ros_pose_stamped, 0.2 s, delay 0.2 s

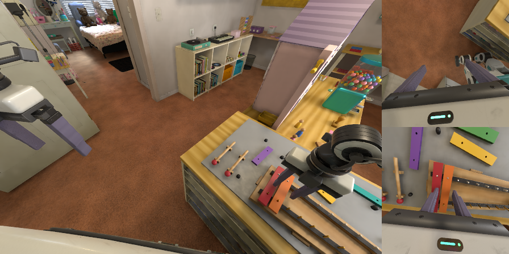R 338 -292 71, -1 0 -100, -63 -78 1, 45. L 293 372 259, 0 0 -100, 0 -100 0, 128. Base. Head 8 47. Camera 149 11 534, 68 9 -73, 13 -99 0
right_pose: {position: {x: 0.3381, y: -0.2918, z: 0.0707}, orientation: {x: 0.943, y: -0.333, z: -0.004, w: 0.002}}
right_gripper: {position: 0.0447}
left_pose: {position: {x: 0.2927, y: 0.3722, z: 0.2587}, orientation: {x: 1.000, y: 0.000, z: 0.000, w: 0.000}}
left_gripper: {position: 0.1280}
base: {forward: 0.0000, left: 0.0000, turn_left: 0.000}
head: {pan: 0.133, tilt: 0.813}

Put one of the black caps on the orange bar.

right_pose: {position: {x: 0.3981, y: -0.2989, z: 0.0869}, orientation: {x: 0.943, y: -0.333, z: -0.003, w: 0.001}}
right_gripper: {position: 0.0297}
left_pose: {position: {x: 0.2925, y: 0.3722, z: 0.2588}, orientation: {x: 1.000, y: 0.000, z: 0.000, w: 0.000}}
